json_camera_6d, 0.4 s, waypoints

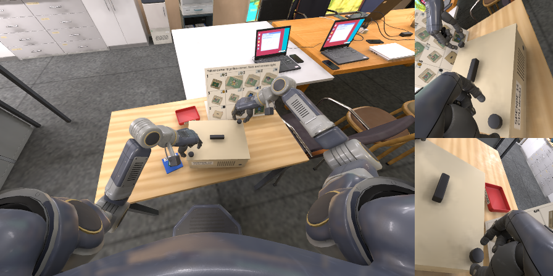R 163 -93 686, 0 54 84, -95 -26 17, 19, tips 15 23 125, 15 71 126, 7 43 74, -10 40 66, -21 39 60. L -66 54 581, 0 54 84, -82 48 -31, 35, tips 15 -12 124, 15 -82 126, 7 -43 74, -10 -40 66, -21 -39 59. Base. Head -2 57. Camera 672, 0 -54 -84
{"right": {"position": [0.163, -0.093, 0.686], "rotation": [-0.312, 0.800, -0.513, -0.950, -0.261, 0.170], "gripper": 0.019, "thumb": [0.015, 0.023, 0.125], "index": [0.015, 0.071, 0.126], "middle": [0.007, 0.043, 0.074], "ring": [-0.010, 0.040, 0.066], "little": [-0.021, 0.039, 0.060]}, "left": {"position": [-0.066, 0.054, 0.581], "rotation": [0.571, 0.690, -0.444, -0.821, 0.479, -0.311], "gripper": 0.035, "thumb": [0.015, -0.012, 0.124], "index": [0.015, -0.082, 0.126], "middle": [0.007, -0.043, 0.074], "ring": [-0.010, -0.040, 0.066], "little": [-0.021, -0.039, 0.059]}, "base": [0.000, 0.000, 0.000], "head": [-0.031, 0.999]}

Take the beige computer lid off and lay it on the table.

{"right": {"position": [0.162, -0.127, 0.636], "rotation": [-0.187, 0.828, -0.529, -0.982, -0.157, 0.103], "gripper": 0.019, "thumb": [0.015, 0.023, 0.125], "index": [0.015, 0.071, 0.126], "middle": [0.007, 0.043, 0.075], "ring": [-0.010, 0.040, 0.066], "little": [-0.021, 0.039, 0.059]}, "left": {"position": [-0.013, 0.015, 0.598], "rotation": [0.317, 0.797, -0.515, -0.948, 0.266, -0.172], "gripper": 0.057, "thumb": [0.015, 0.002, 0.124], "index": [0.015, -0.096, 0.126], "middle": [0.007, -0.043, 0.074], "ring": [-0.010, -0.040, 0.066], "little": [-0.021, -0.039, 0.059]}, "base": [0.000, 0.000, 0.000], "head": [-0.032, 0.999]}
